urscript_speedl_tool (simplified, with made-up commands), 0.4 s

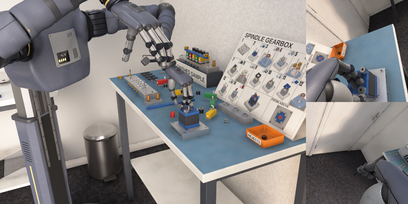R -25 192 730, 0 100 0, 87 0 -49, 96, tips 15 -12 123, 21 106 124, 4 106 125, -13 107 122, -28 104 102. L 76 463 1102, -1 100 1, -78 -1 62, 17, tips 15 -31 124, 24 -62 125, 6 -63 125, -10 -40 66, -22 -39 60. Base. Camera 575, -2 38 92, 100 5 0

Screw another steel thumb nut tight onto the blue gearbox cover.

right: speedl(in_tool([0.000, 0.000, 0.000, 0.00, 0.00, 0.00]), a=5)
right: rq_move(0)
right: set_thumb([0.000, 0.000, 0.000])
right: set_index([0.000, 0.000, 0.000])
right: set_middle([0.000, 0.000, 0.000])
right: set_ring([0.000, 0.000, 0.000])
right: set_little([0.000, 0.000, 0.000])
left: speedl(in_tool([0.000, -0.001, 0.001, 0.02, 0.02, -2.01]), a=5)
left: rq_move(209)
left: set_thumb([0.000, 0.000, 0.000])
left: set_index([0.000, 0.000, 0.000])
left: set_middle([0.000, 0.000, 0.000])
left: set_ring([0.000, 0.000, 0.000])
left: set_little([0.000, 0.000, 0.000])
set_base([0.000, 0.000, 0.000])
